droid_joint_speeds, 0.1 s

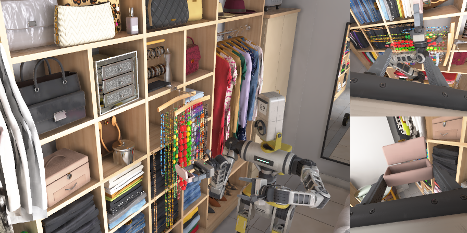R joints 44 -3 -15 119 148 82 17, 561 -207 1284, 94 -33 -4, -33 -94 -1, 89. L joints 94 30 -67 56 -32 84 5, 529 63 1304, -18 -94 -28, -40 -19 90, 67. Torso joints 476. Camera 1757 600 2200, -74 -55 -38, -60 80 0

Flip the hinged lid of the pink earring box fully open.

[0.23, 0.20, 0.27, -0.51, -0.28, -0.13, 0.19, 0.45, 0.16, 0.10, -0.02, 0.11, -0.30, 0.12, -0.45, 0.39, -0.011]
